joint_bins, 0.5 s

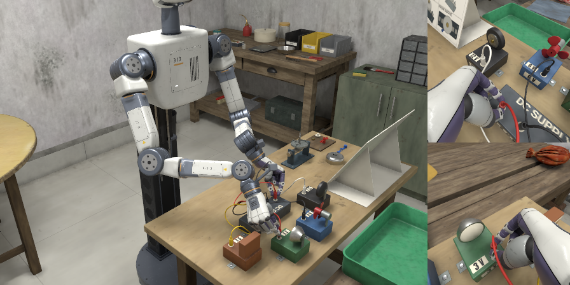R joints 29 9 -36 75 -14 -63 106, 684 -114 77, 45 36 -82, 59 -81 -3, 1, tips 14 34 125, 17 57 126, 7 44 67, -10 42 59, -22 40 54. L joints 14 11 -43 99 -20 -80 120, 543 58 75, 46 -42 -79, -49 -86 17, 0, tips 8 -36 124, 17 -55 125, 7 -44 63, -10 -43 56, -22 -42 51. Torso joints 833. Base. Camera 1298 -981 937, -64 62 -46, 70 72 -2

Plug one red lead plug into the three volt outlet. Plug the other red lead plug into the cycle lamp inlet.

127 127 125 125 119 130 132 1 128 129 127 128 126 127 128 128 127 128 128 128 128 129 127 128 128 130 126 131 130 128 0 128 124 126 129 131 126 128 128 128 128 128 128 128 128 128 128 128 128 128
